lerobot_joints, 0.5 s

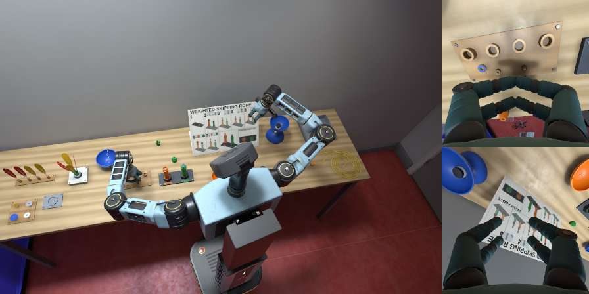R joints 99 75 -86 105 -87 86 97, 492 -345 322, 24 10 -97, -39 92 -1, 42, tips 19 -29 131, 19 29 131, -19 29 131, -19 -29 131. L joints 59 56 -75 74 -104 79 -94, 500 389 67, -6 3 -100, -37 -93 0, 0, tips 19 7 109, 19 -6 108, -19 -6 110, -19 6 110. Torso joints 768. Base. Camera -336 275 1541, 49 -25 -84, -39 -92 4
{"right_j1.pos": 98.8, "right_j2.pos": 75.4, "right_j3.pos": -86.0, "right_j4.pos": 105.4, "right_j5.pos": -86.8, "right_j6.pos": 86.4, "right_j7.pos": 97.5, "right_grip.pos": 38, "right_thumb_x.pos": 18.9, "right_thumb_y.pos": -28.9, "right_thumb_z.pos": 131.3, "right_index_x.pos": 18.6, "right_index_y.pos": 29.2, "right_index_z.pos": 130.9, "right_middle_x.pos": -18.6, "right_middle_y.pos": 28.9, "right_middle_z.pos": 130.7, "right_ring_x.pos": -18.6, "right_ring_y.pos": -29.3, "right_ring_z.pos": 130.6, "left_j1.pos": 59.5, "left_j2.pos": 55.9, "left_j3.pos": -75.2, "left_j4.pos": 74.3, "left_j5.pos": -103.7, "left_j6.pos": 78.9, "left_j7.pos": -93.6, "left_grip.pos": 0, "left_thumb_x.pos": 18.6, "left_thumb_y.pos": 6.7, "left_thumb_z.pos": 108.6, "left_index_x.pos": 18.6, "left_index_y.pos": -6.3, "left_index_z.pos": 108.4, "left_middle_x.pos": -18.6, "left_middle_y.pos": -6.1, "left_middle_z.pos": 109.7, "left_ring_x.pos": -18.6, "left_ring_y.pos": 5.8, "left_ring_z.pos": 110.0, "t1.pos": 767.7, "forward.pos": 0.0, "left.pos": 0.0, "turn_left.pos": 0.0}

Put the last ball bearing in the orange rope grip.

{"right_j1.pos": 98.8, "right_j2.pos": 75.3, "right_j3.pos": -86.0, "right_j4.pos": 105.3, "right_j5.pos": -86.8, "right_j6.pos": 86.4, "right_j7.pos": 97.5, "right_grip.pos": 37, "right_thumb_x.pos": 18.9, "right_thumb_y.pos": -28.9, "right_thumb_z.pos": 131.3, "right_index_x.pos": 18.6, "right_index_y.pos": 29.0, "right_index_z.pos": 130.8, "right_middle_x.pos": -18.6, "right_middle_y.pos": 28.7, "right_middle_z.pos": 130.7, "right_ring_x.pos": -18.6, "right_ring_y.pos": -29.3, "right_ring_z.pos": 130.6, "left_j1.pos": 60.0, "left_j2.pos": 55.3, "left_j3.pos": -73.2, "left_j4.pos": 64.4, "left_j5.pos": -101.4, "left_j6.pos": 79.3, "left_j7.pos": -86.9, "left_grip.pos": 24, "left_thumb_x.pos": 18.6, "left_thumb_y.pos": 21.5, "left_thumb_z.pos": 109.2, "left_index_x.pos": 18.6, "left_index_y.pos": -21.9, "left_index_z.pos": 109.6, "left_middle_x.pos": -18.6, "left_middle_y.pos": -23.2, "left_middle_z.pos": 109.2, "left_ring_x.pos": -18.6, "left_ring_y.pos": 23.1, "left_ring_z.pos": 109.4, "t1.pos": 767.6, "forward.pos": 0.0, "left.pos": 0.1, "turn_left.pos": 0.0}
